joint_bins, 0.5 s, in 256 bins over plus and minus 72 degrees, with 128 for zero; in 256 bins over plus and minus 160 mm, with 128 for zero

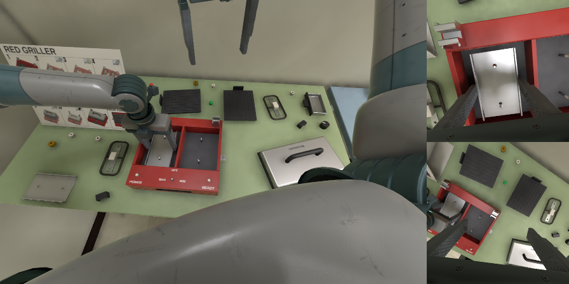R joints 108 38 -80 115 -68 102 -99, 497 -163 332, 0 0 -100, 0 -100 0, 128. L joints 91 26 -108 124 82 -75 76, 450 72 45, -1 0 -100, -39 -92 1, 89. Torso joints 742. Base. Camera 119 -22 589, 46 -16 -87, -32 -95 0

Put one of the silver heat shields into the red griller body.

128 128 128 128 128 128 128 255 126 128 127 127 126 129 128 158 128 128 128 128
